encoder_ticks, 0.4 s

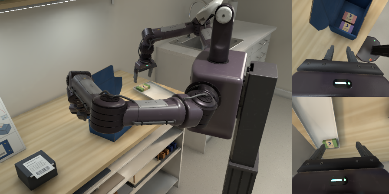R joints 128 61 -135 97 -72 3 -30, 520 -416 138, 18 -14 -97, 49 87 -4, 102. L joints 107 48 -107 95 -58 25 63, 550 131 171, 9 -48 -88, -99 -16 -1, 40. Torso joints 736. Base. Camera -35 983 850, 31 -81 -49, -93 -36 1
3502,2738,508,3148,1227,2088,1710,102,3266,2589,828,3127,1390,2335,2769,40,736,0,0,2048

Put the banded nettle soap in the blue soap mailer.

3353,2753,574,2902,1264,2155,1443,102,3266,2590,828,3128,1390,2335,2769,40,736,0,0,2048
